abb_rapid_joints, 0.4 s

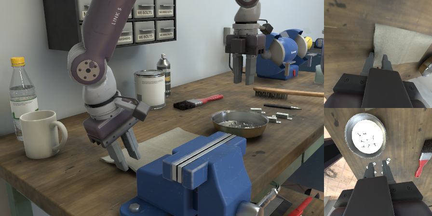R joints -29 33 18 108 -2 22 -57, 378 -15 132, 0 -1 -100, 100 -4 0, 26. L joints 36 59 24 70 23 43 -57, 427 381 25, -1 -34 -94, -3 -94 34, 26. Torso joints 865. Camera -42 782 319, 65 -71 -29, -74 -67 -2
T_ROB_R: MoveAbsJ [-29.0,32.6,18.3,107.7,-1.6,21.9,-57.0], vmax, fine, tool0;
T_ROB_R: g_MoveTo 26.3;
T_ROB_L: MoveAbsJ [36.1,58.5,23.7,69.7,23.2,43.2,-57.4], vmax, fine, tool0;
T_ROB_L: g_MoveTo 26.4;
Set_torso [865.2];

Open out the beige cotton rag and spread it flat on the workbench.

T_ROB_R: MoveAbsJ [-40.7,42.2,15.9,95.6,-1.7,26.0,-45.6], vmax, fine, tool0;
T_ROB_L: MoveAbsJ [36.1,58.4,23.7,69.9,23.3,43.3,-57.3], vmax, fine, tool0;
